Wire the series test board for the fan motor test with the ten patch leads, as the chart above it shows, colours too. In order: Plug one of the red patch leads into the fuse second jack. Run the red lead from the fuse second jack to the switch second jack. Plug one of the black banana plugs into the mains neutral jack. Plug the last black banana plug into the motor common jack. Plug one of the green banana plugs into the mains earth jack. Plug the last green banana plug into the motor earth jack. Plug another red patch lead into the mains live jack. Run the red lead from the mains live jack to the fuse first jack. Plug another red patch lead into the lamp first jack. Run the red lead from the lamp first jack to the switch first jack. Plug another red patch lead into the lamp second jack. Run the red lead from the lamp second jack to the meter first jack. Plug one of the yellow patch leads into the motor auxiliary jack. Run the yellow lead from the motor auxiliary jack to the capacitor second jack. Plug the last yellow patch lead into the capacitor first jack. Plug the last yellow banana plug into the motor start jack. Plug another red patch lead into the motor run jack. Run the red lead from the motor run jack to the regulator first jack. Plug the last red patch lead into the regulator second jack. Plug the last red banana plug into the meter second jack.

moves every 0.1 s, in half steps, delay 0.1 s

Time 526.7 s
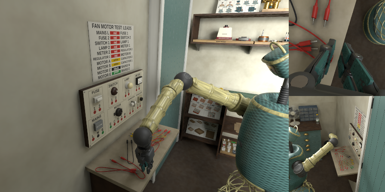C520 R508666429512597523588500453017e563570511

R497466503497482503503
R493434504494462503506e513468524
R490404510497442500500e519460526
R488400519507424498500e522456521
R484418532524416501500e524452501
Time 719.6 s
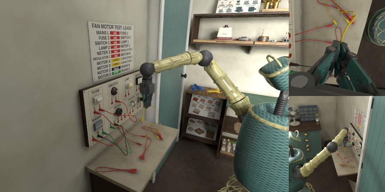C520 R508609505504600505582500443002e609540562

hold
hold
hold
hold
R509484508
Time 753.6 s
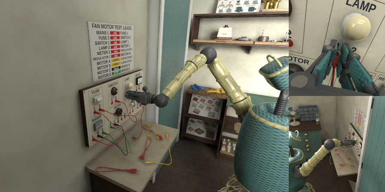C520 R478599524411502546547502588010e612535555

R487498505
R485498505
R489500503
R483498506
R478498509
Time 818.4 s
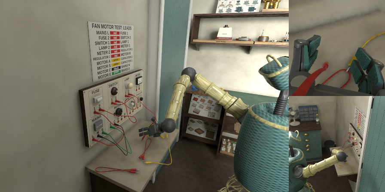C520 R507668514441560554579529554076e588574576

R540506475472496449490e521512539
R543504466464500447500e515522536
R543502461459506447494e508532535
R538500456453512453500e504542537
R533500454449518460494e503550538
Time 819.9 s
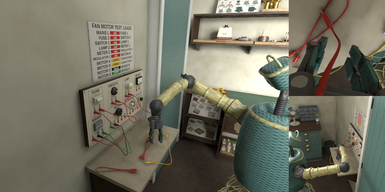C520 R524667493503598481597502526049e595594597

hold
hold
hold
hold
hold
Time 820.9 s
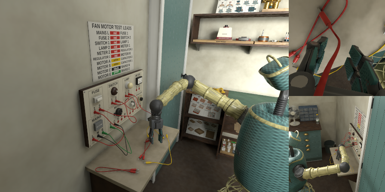C520 R524667493503598481597502526049e595594597

R484500493501548499496e497482489
R479502494503568500500e497478486
R477502495504580498494e496466477
R480502498506586497500e496458472
R489502498506588497500e496456469
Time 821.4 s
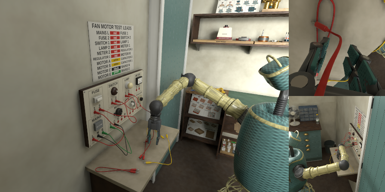C520 R519668492495599485596500471042e595589594

R511504491506576497497e499458475
R534506485504558496500e502464480
R538506483501536499500
R531504485500516500500
R517502491
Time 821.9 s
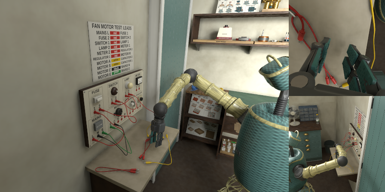C520 R523669490492599492567499426039e595579588

hold
hold
hold
hold
hold
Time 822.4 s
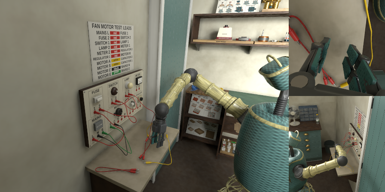C520 R525670489492599492566499425039e595578588

hold
hold
hold
hold
hold
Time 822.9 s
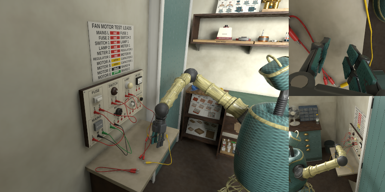C520 R525670489492599492566499425039e595578588

hold
hold
hold
R503486506504476496500
R505472513508450494500e500506506
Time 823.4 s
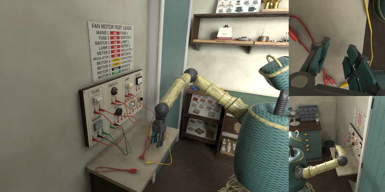C520 R525669489493599492568499426039e595578588

R506460520514428494500e500506506
R509456525520414494503e501500501
R511458527521408495500e504494498
R514464529524406498500e507490501
R515472534526406502500e513488507
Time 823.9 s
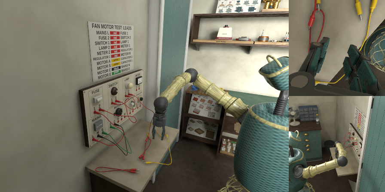C520 R528659495499600504600502493042e596578589

R517480535527406506506e522488515
R521486536527408512500e532492527
R521492536525408518504e544498541
R520496540522408521500e557508559
R518500542521410525504e570522574
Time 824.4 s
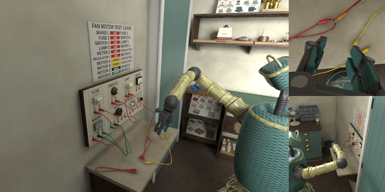C520 R533655505476595518568503574053e604576595

R515504545516414529500e585540588
R511508549511418532506e601558597
R507514556507422537500e626550597
R503520564501426540500e648534588
R499522559496432540505e648534573
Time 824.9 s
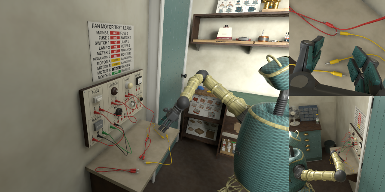C520 R536657519441580495495502600063e629587619

R490526551488440539500e625558563
R484530549484446537500e603580553
R476528535483456533500
R468522508482472527500e515540514
R459518489484480523500e482524502
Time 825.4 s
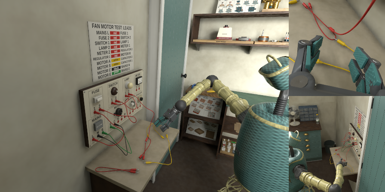C520 R532664531429554454447502585068e658601634

R458518480485482522500e469534501
R468514487486486517500e473542502
R483510498492492509500
hold
hold
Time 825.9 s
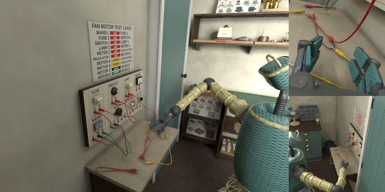C520 R524668528429538441436501577068e653608634

hold
hold
hold
hold
R499500499
hold
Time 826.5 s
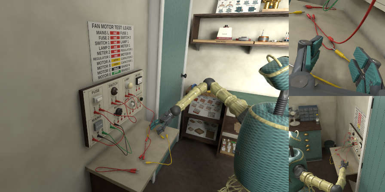C520 R524668528429538441437501577068e653608634

hold
hold
R488502486497498503500
R474504472495494506500
R464508466495494506500
R461506460495494506500
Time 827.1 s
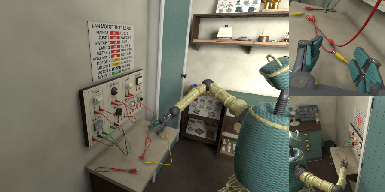C520 R521668525429536439435501576068e649612634

R458506457
R458508460
R465506467499500501500
R477504475499500501482
R492502485500498503500
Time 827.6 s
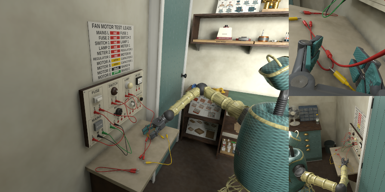C520 R510670515430532436433501574068e635620631

R504500487501496501463
R511500488500496500500
R511500488500496500500
R507500493
hold
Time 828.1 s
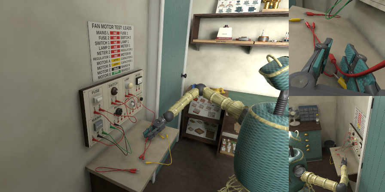C520 R511671512432532434431501572030e633621630

hold
hold
hold
R496504493505498494496
R494506489510496490500
R493504490e478440479
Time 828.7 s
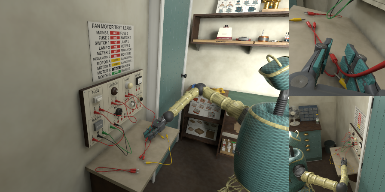C520 R511671511433534434430501571026e632617629

R497502497503500497500e491480492
R500502503501500499500e499496499
R500500500e500498500
Re499500499
R501500499500500500474
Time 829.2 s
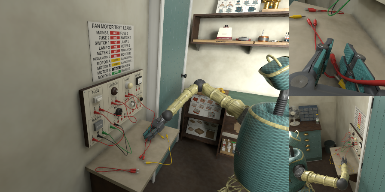C520 R510672510435538434429501571026e629610626

hold
hold
hold
hold
hold
hold
